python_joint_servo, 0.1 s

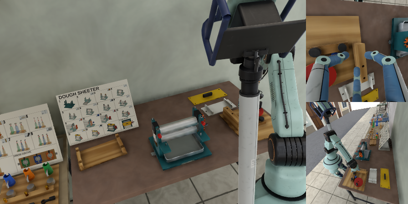R joints 27 31 95 20 66 -93, 414 -150 117, -17 36 -92, 60 77 19, 45, tips 0 -31 146, 26 15 147, -27 15 146. Torso joints 251. Base. Camera -491 597 978, 80 -21 -57, -31 -95 -10
arm.servo_j([0.469, 0.545, 1.650, 0.345, 1.158, -1.615])
arm.gripper.move(0.045)
arm.move_thumb(0.000, -0.031, 0.146)
arm.move_index(0.026, 0.015, 0.147)
arm.move_middle(-0.027, 0.015, 0.146)
torso.move(0.251)
base.move(0.000, 0.000, 0.000)

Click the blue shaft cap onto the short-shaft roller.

arm.servo_j([0.459, 0.503, 1.721, 0.253, 0.993, -1.601])
arm.move_thumb(0.000, -0.030, 0.146)
arm.move_middle(-0.026, 0.015, 0.147)
